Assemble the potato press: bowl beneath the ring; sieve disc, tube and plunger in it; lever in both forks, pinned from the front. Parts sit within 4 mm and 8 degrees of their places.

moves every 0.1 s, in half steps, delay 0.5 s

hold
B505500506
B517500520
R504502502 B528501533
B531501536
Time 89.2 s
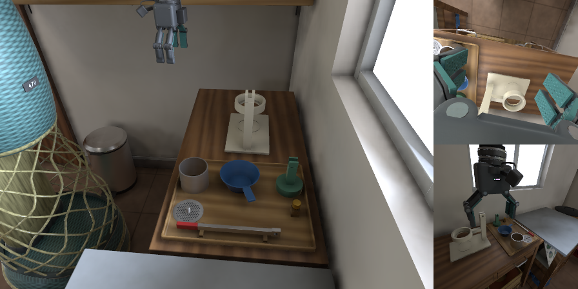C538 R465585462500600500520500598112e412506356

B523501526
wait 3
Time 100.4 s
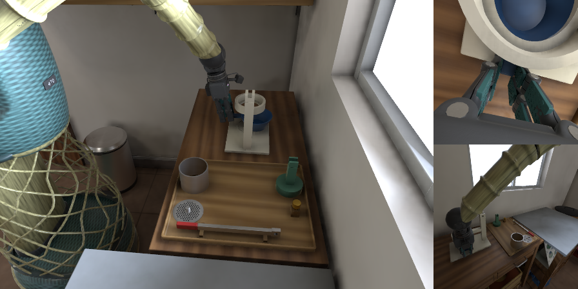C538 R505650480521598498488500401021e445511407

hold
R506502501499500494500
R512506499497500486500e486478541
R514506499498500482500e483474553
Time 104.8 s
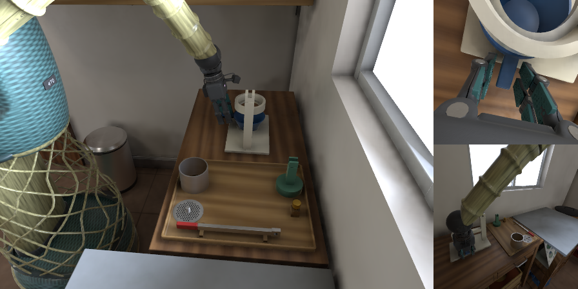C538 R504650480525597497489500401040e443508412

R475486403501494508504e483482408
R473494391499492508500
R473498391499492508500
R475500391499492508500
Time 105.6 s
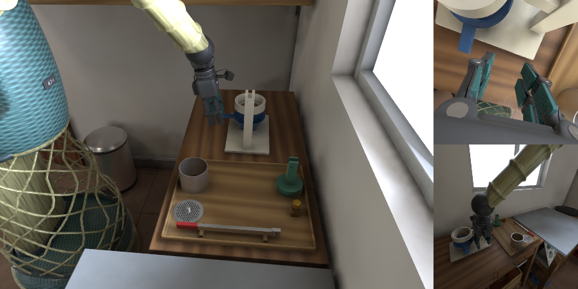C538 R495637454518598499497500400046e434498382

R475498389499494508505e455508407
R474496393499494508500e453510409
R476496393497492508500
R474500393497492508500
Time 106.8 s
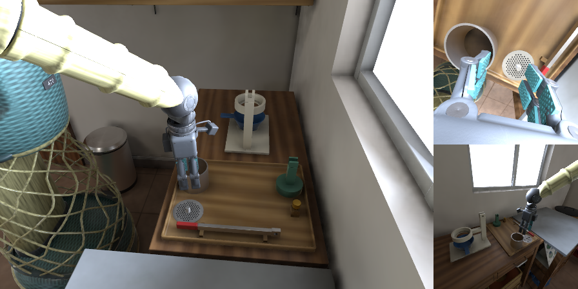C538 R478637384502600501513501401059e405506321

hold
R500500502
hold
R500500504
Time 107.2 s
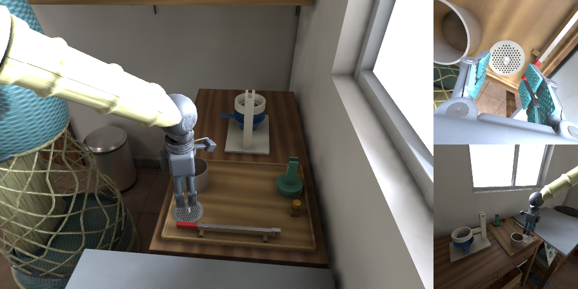C538 R477642379500600500515500401059e405509319

hold
hold
R500498502
hold
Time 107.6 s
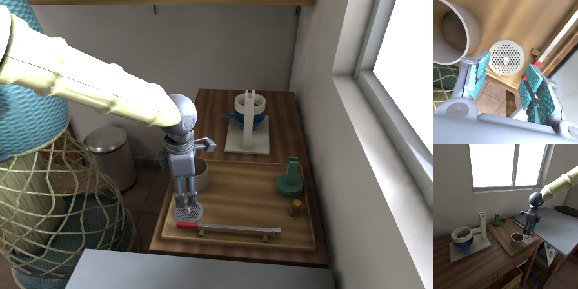C538 R477642379500600500515500401059e405509319

hold
R500518500500500502487
R500536500500500502473
R502548498500500500500
R500550498500500500492
R500544500
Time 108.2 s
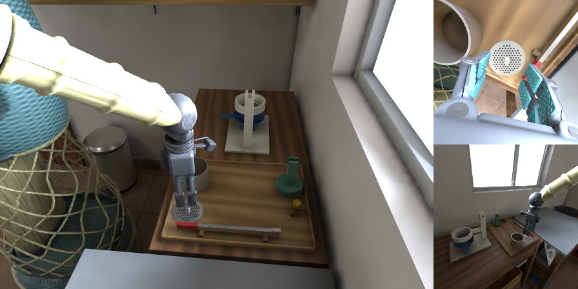C538 R477642380500600500515500401059e405509320

R500538500
R500524500
R500510502
R500500502
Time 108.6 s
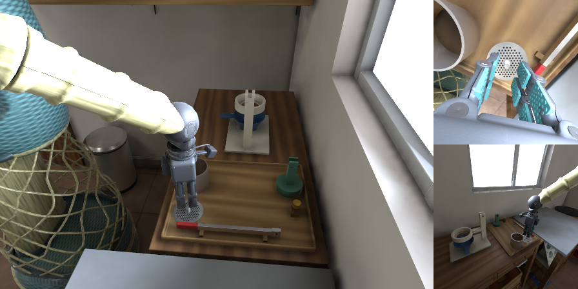C538 R478650379499600500515500401030e410513321

hold
R500500500500500498470
hold
hold
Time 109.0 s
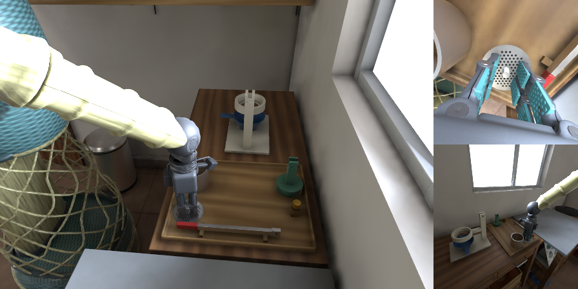C538 R478657379499600500515500401030e413516322

hold
hold
hold
hold
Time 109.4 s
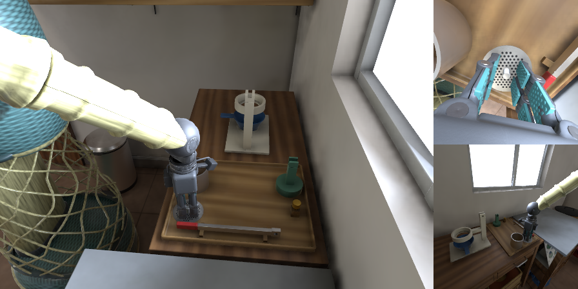C538 R478657379500600500515500401020e413516321

hold
hold
R500496500
hold
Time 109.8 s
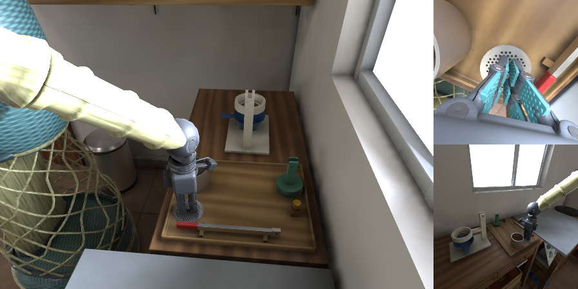C538 R478657379500600500515500401004e413516321

R498498500
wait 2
R500472500
R500444502500498500500
R499418512500494500500
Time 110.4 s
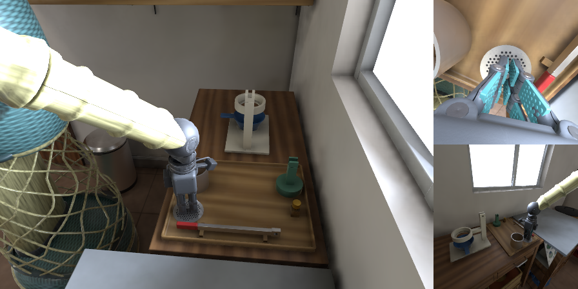C538 R478657379500600500515500401004e413516321

R498406524500490502500
R494410546500488502500
R490422565500488502500
R488442583498488500500
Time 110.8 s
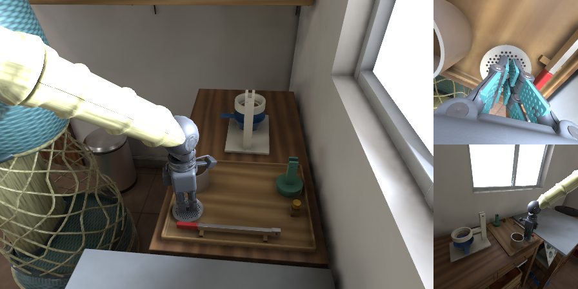C538 R478651379500600500515500401004e409513320

R486458597500488500500e523464554
R488474603500488500500
R492482604502490500500
R498488606502490500500
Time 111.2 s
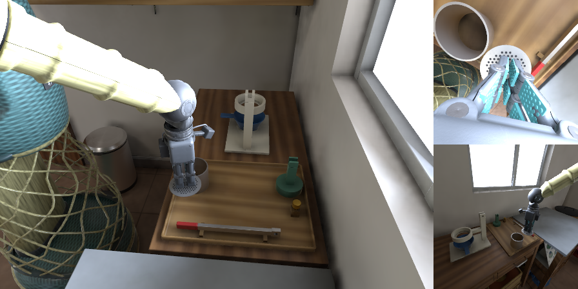C538 R476633388500600500523500403004e404505322

R506488605502488500500
R518486604500488500500
R530486601500488500500
R539488598502488500500
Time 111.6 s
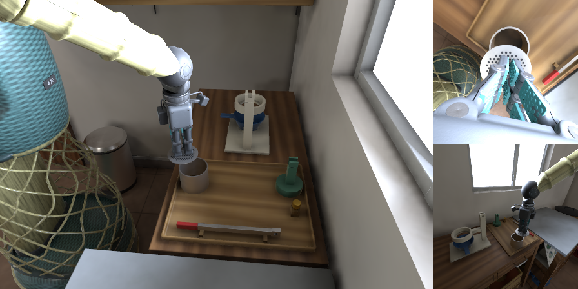C538 R474626409500600499532499405004e411498335

R549486593502488500500
R558486586502490500500
R566486583502490498500
R573488577500488498500e542524568
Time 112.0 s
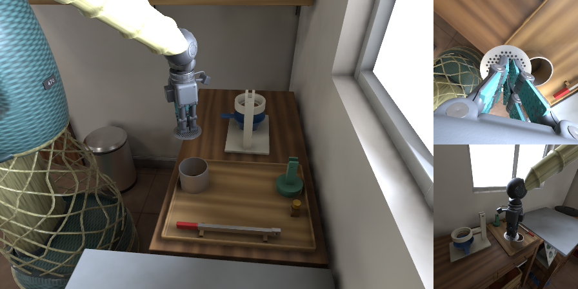C538 R477623432500600499540499408004e421497351

R575488572500488498500e540526568
R580486568500490498500
R584488563500490498500
R589490559500490498500
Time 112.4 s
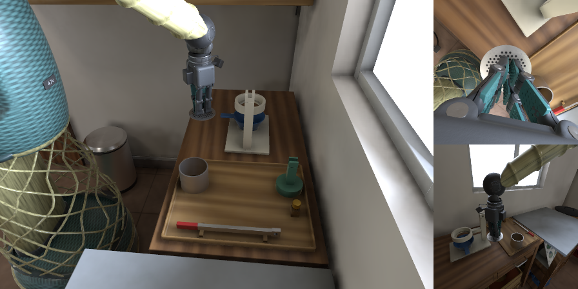C538 R490620451499600500547500412004e432502365

R589492553500490498500
R580500546500490498500
R565514537500490498500
R540528520500492498500
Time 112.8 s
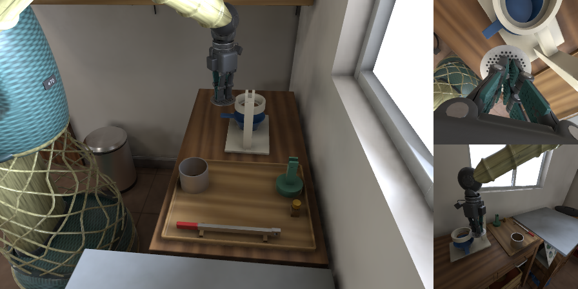C538 R507618466499600499555500416004e441509380

R518534506
R504522498
hold
hold
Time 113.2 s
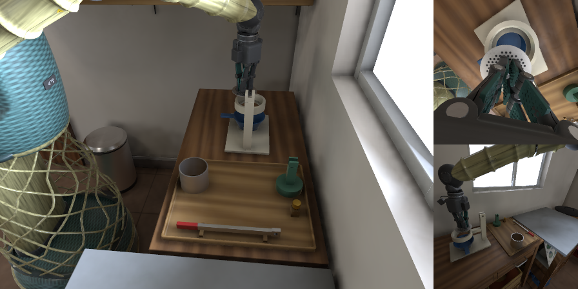C538 R524618477499600499561500421004e448520392

R500510500
R500524498
R498536498
R498538500e506514505
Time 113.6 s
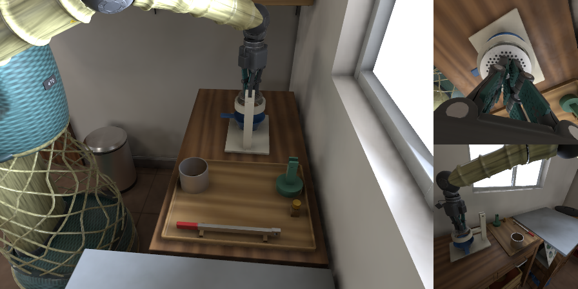C538 R526623478500600500562500422004e450523394

R500530500e505512507
R500520502e504508504
Re502504502
R498504500
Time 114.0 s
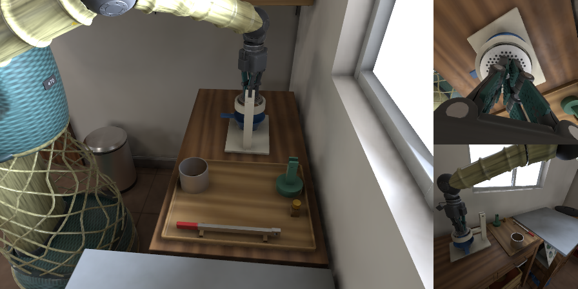C538 R526628477500600500562500422004e451526394

hold
hold
R500500500500498500518
hold
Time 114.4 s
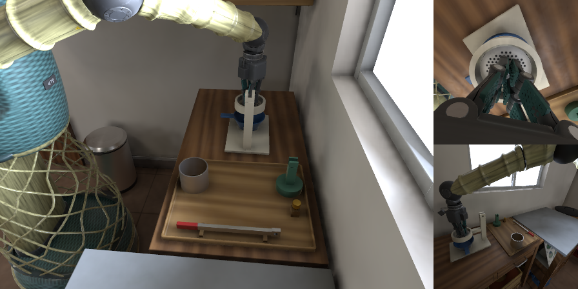C538 R526633477500600500562500422004e452528395

R500500500500500500500
hold
hold
hold
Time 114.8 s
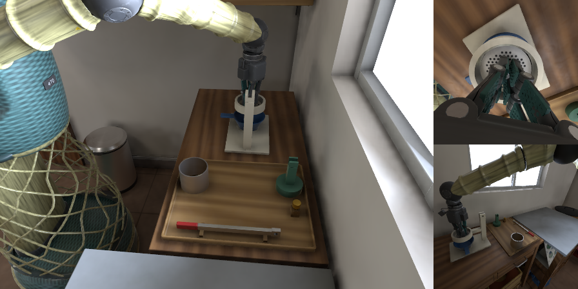C538 R526633477500600500562500422004e452528395

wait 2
R500472500
R498444500500500500509
R486424497
R473424493500500500518
R447444485e469442467
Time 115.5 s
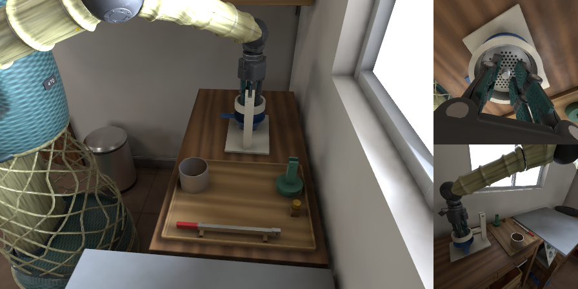C538 R526633477500600500562500422024e452528395

R422472476500500502509e466442458
R407498469
R403514462500500500510
R406524453
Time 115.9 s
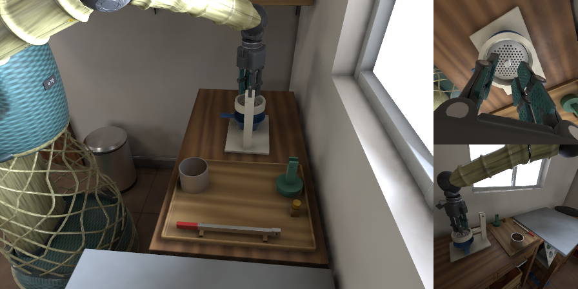C538 R523619477500600500563500422042e448520392

R411524443500500502510
R422524432
R433526421500500502511
R446526414
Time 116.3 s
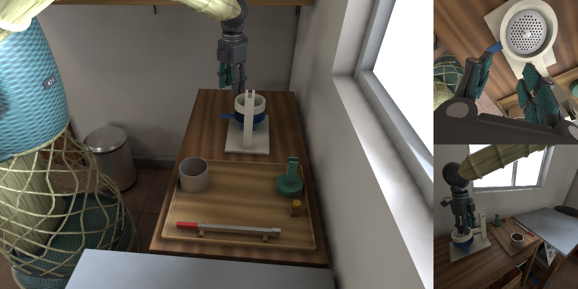C538 R504617470501600500563499422059e441508382

R455528405500500502512
R467526402e465500426
R478524397500500502511e463502426
R488524396
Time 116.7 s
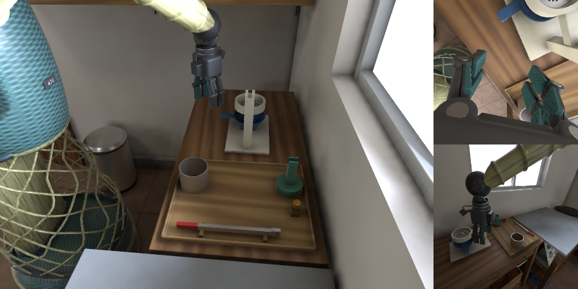C538 R487622456501600500563499422078e433503367

R494524395498500502510
R502522400
R507518408500502500505
R507514424
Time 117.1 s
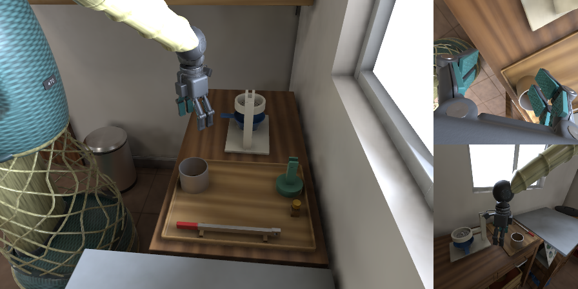C538 R480628435500600501563500422099e426503351

R505510446498500500500
R503506474
R503500494
hold
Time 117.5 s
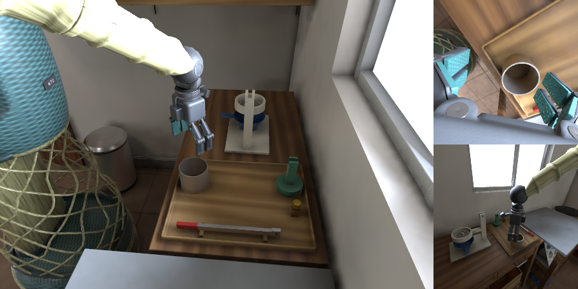C538 R480633413500600501562501422112e418507335

hold
R500522500500500500497
R500544500500500500494
R500554500
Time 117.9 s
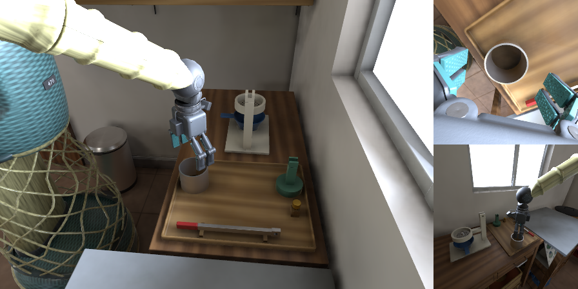C538 R480634406500600500562500422112e416509330

R498554500
R498546500
R500536502
R502520500
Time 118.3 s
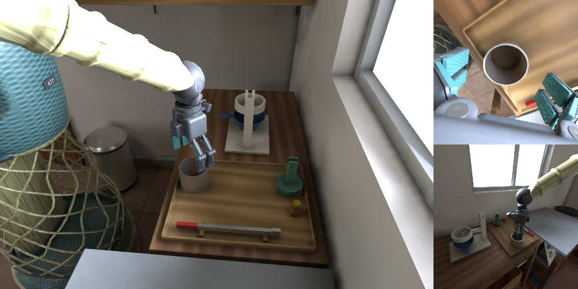C538 R480639406500600500562500422106e418511331

R500506500500500500497
hold
R498498502500500500460
R500500500500500500460
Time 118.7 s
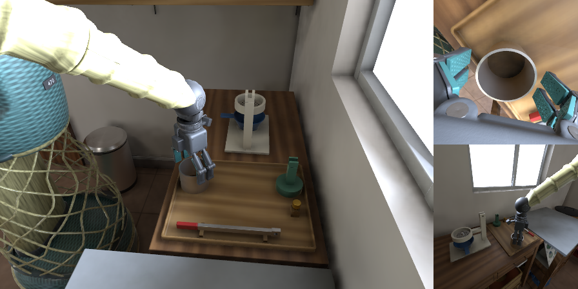C538 R480649406500600500562500422106e422515333

R500500500500500500460
R500500500500500500490
R500500502500500500490
R500500502500500500490
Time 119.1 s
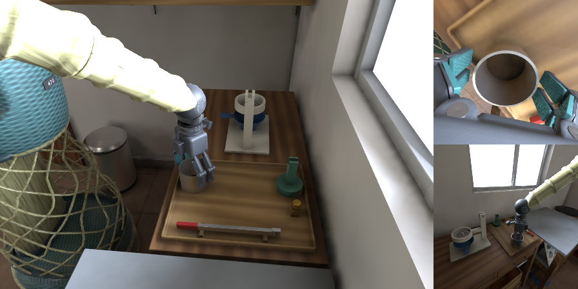C538 R480650406500600500562500422093e423516333

hold
R500500500
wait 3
R500474500
R501444506
R503424526
R507420551
R515426572
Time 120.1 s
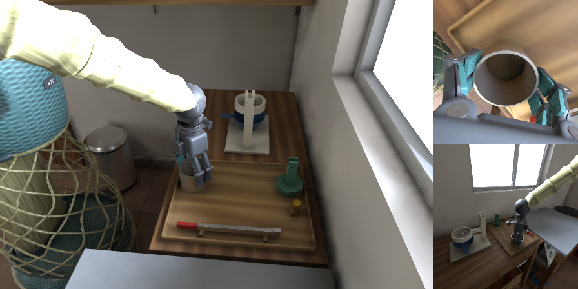C538 R480650406500600500562500422082e423516333

R520434586
R523440593
R527440591
R533442590
